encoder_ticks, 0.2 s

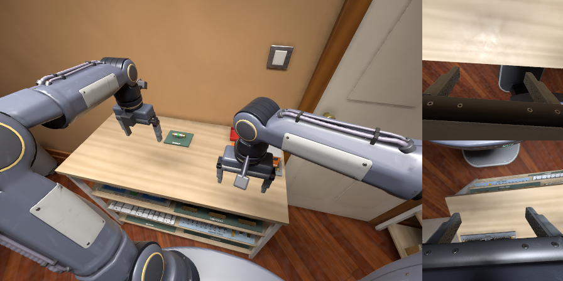R joints -18 20 37 101 -23 81 63, 310 0 257, 0 0 -100, 0 100 0, 110. L joints 8 7 0 88 -20 82 -6, 410 355 264, 0 0 -100, 0 -100 0, 110. Torso joints 448. Base. Camera 51 21 683, 67 17 -72, 25 -97 0
1839,2275,2473,3200,1783,2970,2767,110,2141,2128,2045,3054,1821,2981,1979,110,448,0,0,2048

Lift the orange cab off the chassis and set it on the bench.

1839,2273,2473,3201,1784,2970,2768,110,2141,2128,2045,3055,1821,2981,1979,110,448,22,4,2114
